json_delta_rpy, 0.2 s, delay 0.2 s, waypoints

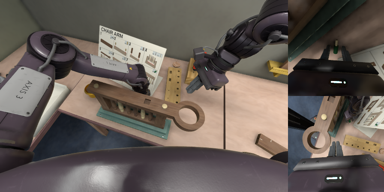R 375 -192 302, -4 34 -94, 99 11 0, 2. L 476 -18 14, 4 -9 -99, 89 46 0, 37. Base. Camera 124 -5 684, 51 -2 -86, -4 -100 0

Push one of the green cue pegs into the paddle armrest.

{"right": {"position": {"x": 0.2, "y": 0.9, "z": -0.8}, "rotation": {"roll": -0.2, "pitch": 0.0, "yaw": 0.0}, "grip": 0.05}, "left": {"position": {"x": 0.4, "y": 0.2, "z": -0.1}, "rotation": {"roll": 0.1, "pitch": 0.1, "yaw": 0.6}, "grip": 0.00}, "base": {"forward": 0.2, "left": 0.3, "turn_left": 0.0}}
